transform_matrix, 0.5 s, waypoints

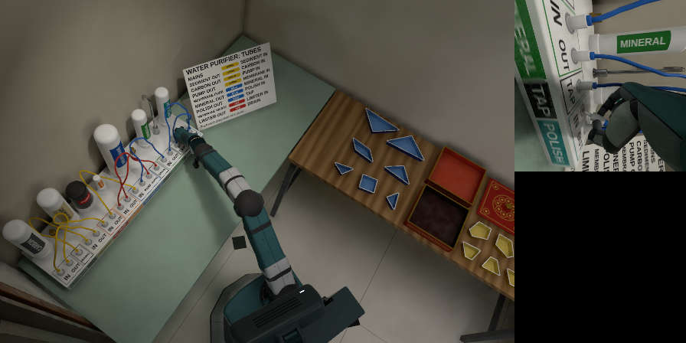R 847 -57 77, 52 -48 -71, 80 56 20, 3, tips 18 32 107, 19 55 109, 7 45 62. Base. Camera -12 351 1580, 32 -33 -89, -56 -82 11
matrix: -0.300 0.801 0.519 0.847 0.669 0.564 -0.483 -0.057 -0.680 0.202 -0.705 0.077; gripper: 0.003; thumb: 0.018 0.032 0.107; index: 0.019 0.055 0.109; middle: 0.007 0.045 0.062
base: 0.000 0.000 0.000

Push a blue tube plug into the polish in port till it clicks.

matrix: -0.298 0.799 0.523 0.852 0.667 0.566 -0.484 -0.054 -0.683 0.205 -0.702 0.074; gripper: 0.000; thumb: 0.019 0.048 0.097; index: 0.023 0.035 0.096; middle: 0.007 0.044 0.063
base: 0.000 0.000 0.001
